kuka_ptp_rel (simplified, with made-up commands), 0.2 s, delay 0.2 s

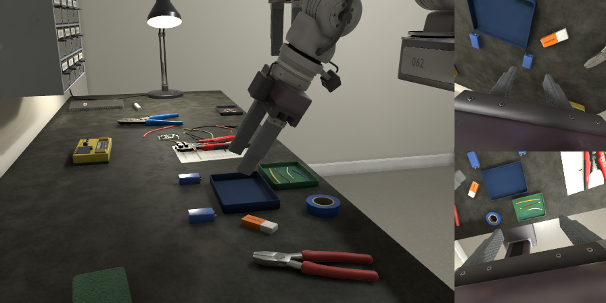R joints 10 14 117 0 49 -10, 371 -246 276, 0 0 -100, 0 -100 0, 110. L joints -29 50 104 37 -4 -6, 512 -47 127, 45 -19 -87, 0 98 -22, 54. Torso joints 742. Camera 666 584 344, -19 -93 -31, -98 20 -1

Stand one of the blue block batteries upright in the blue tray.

L: PTP_REL {A1 -4.26, A2 7.21, A3 -6.52, A4 8.65, A5 -9.12, A6 -7.14}
